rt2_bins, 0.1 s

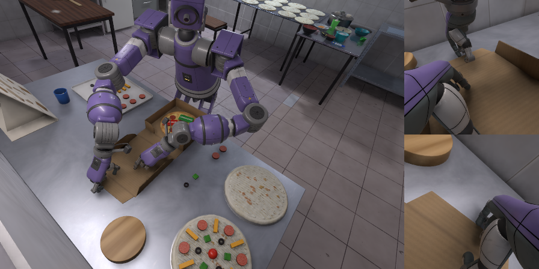R 665 -27 6, -24 4 -97, 96 -14 -24, 33, tips 16 16 107, 16 84 108, 6 43 75, -10 41 66. L 529 48 15, -13 -36 -92, -93 37 -2, 68, tips 16 13 122, 15 -98 126, 6 -43 74, -10 -40 66. Base. Camera 959 380 759, -67 -18 -72, -38 92 12

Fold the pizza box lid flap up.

0 128 128 129 128 127 127 207 128 128 128 128 127 128 128 128 128 128 128 128 129 128 128 128 128 128 119 128 128 128 128 128 128 128 128 128 128 128 128 128 128 128
